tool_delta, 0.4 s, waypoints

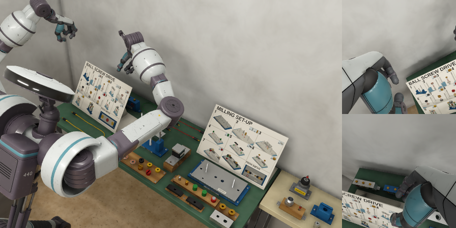R -214 1000 1609, -58 82 -3, 59 45 67, 42, tips 21 27 153, 30 89 155, 6 90 154. L -534 875 1689, 0 100 0, -56 0 -83, 13, tips 24 -35 133, 26 -81 135, 8 -54 93. Base. Camera 2150, 4 63 77, 100 -6 0

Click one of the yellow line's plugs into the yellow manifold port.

R568527597507511502501t500500500i500501500m500499500 L499500500500500500499t500499500i500500499m500501500 B500500500
